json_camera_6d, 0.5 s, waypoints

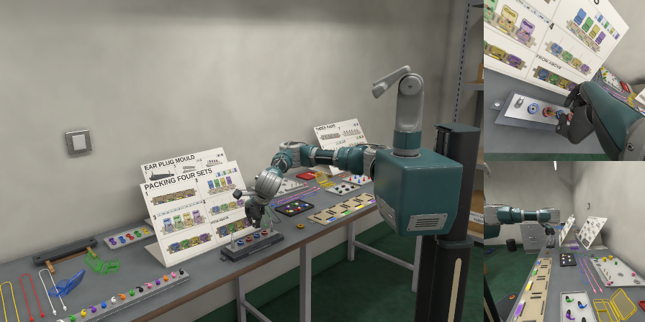R 41 236 1283, 4 96 28, -36 -25 90, 7, tips 17 32 107, 18 63 108, 6 43 74, -10 40 66, -22 39 59. Base. Camera 668, -5 -96 -27
{"arm": {"position": [0.041, 0.236, 1.283], "rotation": [-0.933, 0.133, -0.334, -0.358, -0.247, 0.901], "gripper": 0.007, "thumb": [0.017, 0.032, 0.107], "index": [0.018, 0.063, 0.108], "middle": [0.006, 0.043, 0.074], "ring": [-0.010, 0.040, 0.066], "little": [-0.022, 0.039, 0.059]}, "base": [0.000, 0.000, 0.000]}

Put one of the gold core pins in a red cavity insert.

{"arm": {"position": [0.043, 0.259, 1.292], "rotation": [-0.977, 0.095, -0.191, -0.210, -0.271, 0.939], "gripper": 0.007, "thumb": [0.017, 0.032, 0.107], "index": [0.017, 0.063, 0.108], "middle": [0.006, 0.043, 0.074], "ring": [-0.010, 0.041, 0.065], "little": [-0.021, 0.039, 0.059]}, "base": [0.000, 0.000, 0.000]}
